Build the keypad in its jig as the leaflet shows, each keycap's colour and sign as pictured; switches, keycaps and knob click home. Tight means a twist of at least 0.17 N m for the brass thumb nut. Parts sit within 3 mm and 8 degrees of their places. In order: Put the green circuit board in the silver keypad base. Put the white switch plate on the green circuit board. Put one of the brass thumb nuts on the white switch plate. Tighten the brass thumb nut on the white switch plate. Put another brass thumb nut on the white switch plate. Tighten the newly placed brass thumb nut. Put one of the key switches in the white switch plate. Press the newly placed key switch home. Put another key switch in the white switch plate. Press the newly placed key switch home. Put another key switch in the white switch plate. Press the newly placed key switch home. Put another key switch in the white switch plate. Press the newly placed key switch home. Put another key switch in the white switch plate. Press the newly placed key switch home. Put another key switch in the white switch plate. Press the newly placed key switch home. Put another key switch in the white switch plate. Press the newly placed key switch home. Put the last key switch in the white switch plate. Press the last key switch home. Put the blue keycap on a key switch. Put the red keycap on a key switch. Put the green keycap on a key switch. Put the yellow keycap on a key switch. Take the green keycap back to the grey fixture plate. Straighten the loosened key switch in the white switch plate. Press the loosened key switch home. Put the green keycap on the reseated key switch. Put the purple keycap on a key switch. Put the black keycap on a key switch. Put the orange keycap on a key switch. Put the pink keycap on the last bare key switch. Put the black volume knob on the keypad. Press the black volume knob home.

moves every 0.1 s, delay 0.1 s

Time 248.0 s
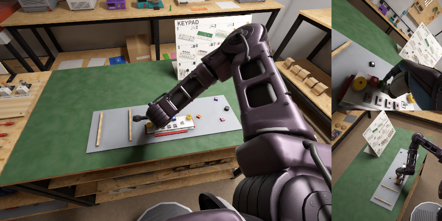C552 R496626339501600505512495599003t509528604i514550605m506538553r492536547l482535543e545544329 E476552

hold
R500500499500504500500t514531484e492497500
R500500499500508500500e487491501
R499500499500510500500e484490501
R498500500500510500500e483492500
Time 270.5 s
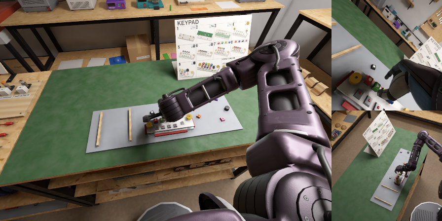C552 R498621341499600505481495598018t513518605i513560605m506537559r492533552l482532547e564550324 E476552

R541500522500480500500e558506465
R550502527500476500500r500501501l500500501e559508457
R556503529500474500500r500501501e551507457
R550502526500476500500e535502467
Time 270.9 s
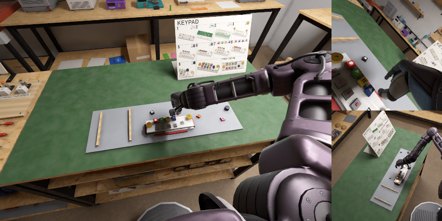C552 R513621350498600504457495590015t513520604i512559605m506537562r492533554l482533550e584551312 E476552

R539502521500480501500e520499480
R533502519500483500500
R532502518501484500500
R533502518501484500500
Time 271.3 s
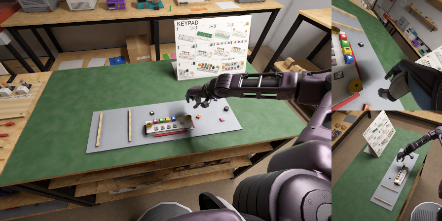C552 R530624359496600503434495575015t513520604i512559605m506537562r492534555l482533550e594552302 E476552

R533502518501483500500
R532502518500483500500
R534503519500482500500
R538504522500480500500e488518511
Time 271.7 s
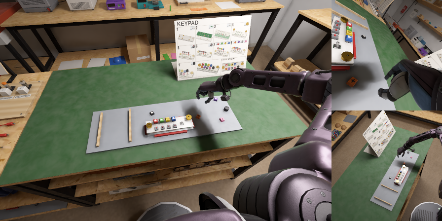C552 R544625367496600503419495559015t513520604i512559605m506537562r492534555l482533550e594553301 E476552

R538505522501480500500e483519517
R533506518501483500500
R523505514501487500500
R514507508500492499500
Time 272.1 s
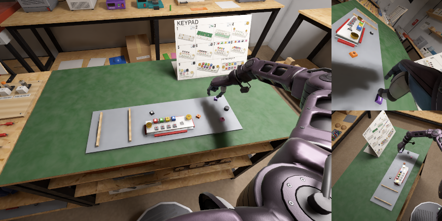C552 R558626375494600502407494536015t513520604i512559605m506537562r492534555l482533550e588558307 E476552

R507507503500496499500
R503504500
hold
hold
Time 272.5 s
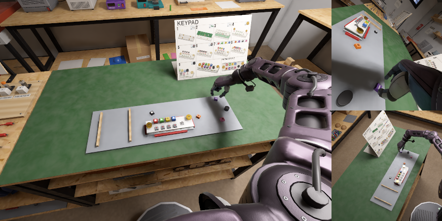C552 R562629377495600501405494529015t513520604i512559605m506537562r492534555l482533550e583562311 E476552

hold
hold
hold
R499505499e498508500
R499511499e496514500
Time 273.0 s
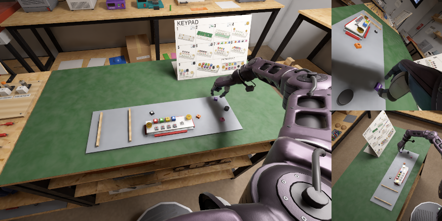C552 R563629377495600501405495529015t513520604i512559605m506537562r492534555l482533550e583562311 E476552

R499513499
R499511500
R499506499
R499502499
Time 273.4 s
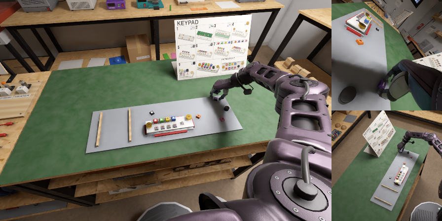C552 R563634377495600501405495529015t513520604i512559605m506537562r492534555l482533550e582566312 E476552

hold
Rt500499501
hold
Rt500504500i500495500
Rt500505500
Rt500505500i500495500
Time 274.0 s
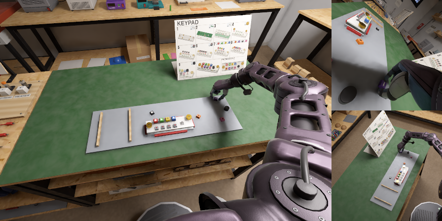C552 R563634378495600501405495529014t513521605i512557605m506537562r492534555l482533550e582567312 E476552

Rt500505500i501495500
Rt500506500i501495500
Rt500507499i501495500
Rt500508499i500495500
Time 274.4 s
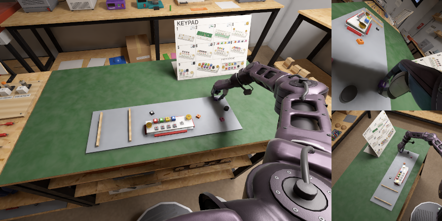C552 R563634378495600501405495530009t513523605i513551605m506537562r492534555l482533550e581567312 E476552

Rt500509499i500495500
Rt500505499i500498499
Rt501510497i501494497m500500498r500500499l500500499
Rt501511497i501492497m500500497r500500497l500500498
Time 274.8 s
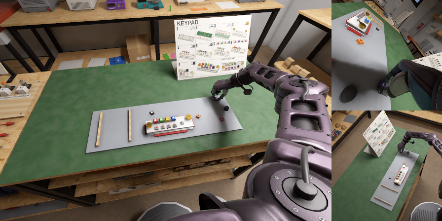C552 R563634378495600501405495529007t512523606i513549606m506537562r492534555l482533550e582567312 E476552

Rt501512497l501500498
R497498499m500500497l501500498
R495492497m500500497r500500498l501500498
R491487494500499500500r500500498
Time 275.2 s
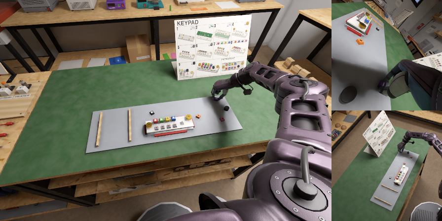C552 R562634377495600501405495529006t512525605i513549606m506537559r492534552l482533547e582566312 E476552

R486485489500498500500
R478487484500496501500m500500497r500501498l500500498
R470489479500494501500
R462490474500492500500
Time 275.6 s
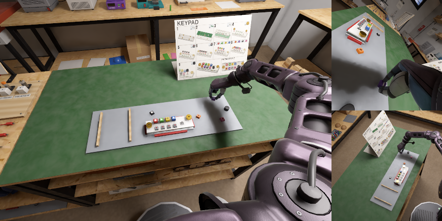C552 R556629373495600501404495526006t512525605i513549606m506537556r492534550l482533545e587562308 E476552

R455490468500491500500
R449490464500490500500r499501499l500501499
R444491461500489501500
R442491460500488501500e498496503
